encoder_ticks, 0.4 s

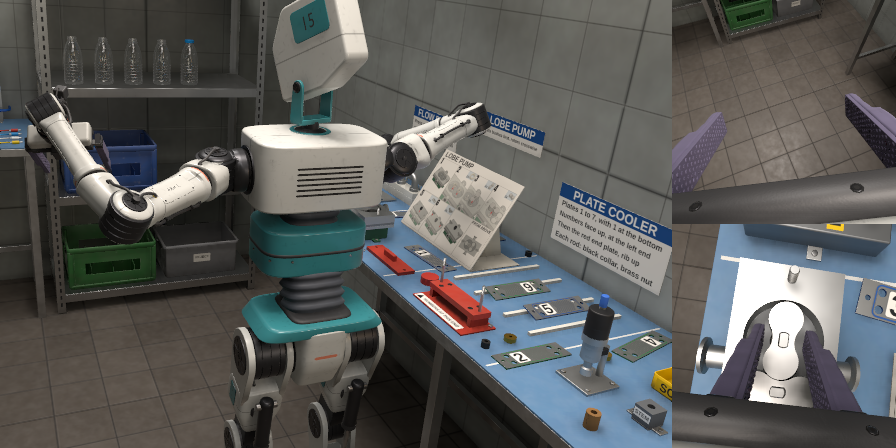R joints -31 112 11 119 -106 43 49, 476 -391 92, 45 0 -89, 1 -100 1, 42. L joints 97 135 -64 111 -51 83 -29, 250 523 334, 70 -27 -66, -27 -96 10, 128. Torso joints 402. Base. Camera -1401 652 833, 83 -42 -36, -42 -90 9
1694,3318,2179,3399,843,2533,2604,42,3150,3589,1323,3312,1468,2994,1713,128,402,0,0,2048

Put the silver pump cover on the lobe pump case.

1820,3306,2165,3404,947,2615,2524,42,3150,3589,1324,3312,1468,2994,1713,128,402,0,0,2048
